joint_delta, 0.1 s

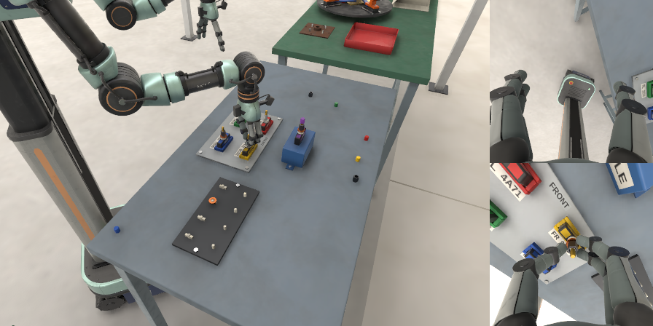R joints 12 -1 82 -1 -94 78, 487 -229 885, 0 0 -100, 20 -98 0, 13, tips 0 -15 144, 12 15 146, -12 15 146. L joints 19 4 93 4 -111 109, 509 259 994, 0 0 -100, 31 -95 0, 126, tips 0 75 145, 12 -74 147, -12 -74 147. Torso joints 885. Base. Camera 231 -929 1512, 23 67 -70, 94 -33 0

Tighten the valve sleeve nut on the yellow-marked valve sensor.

R498501502502499210501t500499501i500500500m500501500 B500500500
